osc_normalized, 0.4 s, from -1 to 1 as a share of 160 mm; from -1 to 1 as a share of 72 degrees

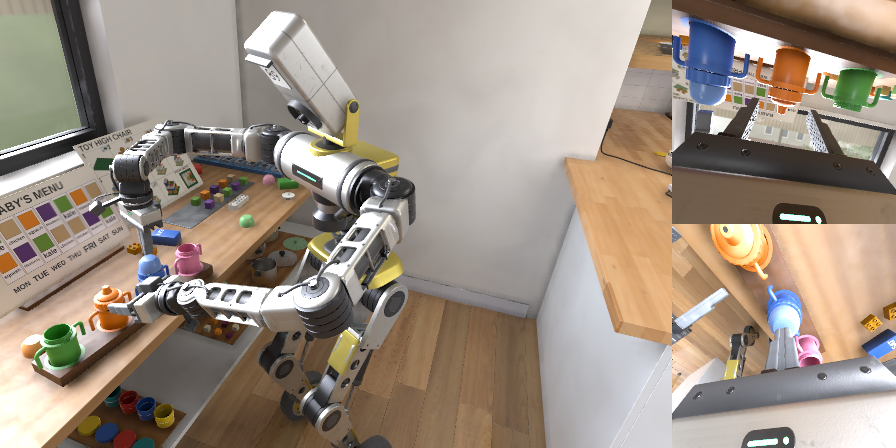R 441 -202 158, 0 0 -100, 15 -99 0, 0. L 526 -96 115, 43 -84 -33, 89 45 0, 67. Base. Camera 679 756 734, -58 -66 -48, -76 64 4

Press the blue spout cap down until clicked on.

[0.001, 0.000, -0.075, 0.000, 0.000, 0.000, 0.99, 0.000, 0.000, 0.000, 0.000, 0.000, 0.000, -0.21, 0.000, 0.000, 0.000]
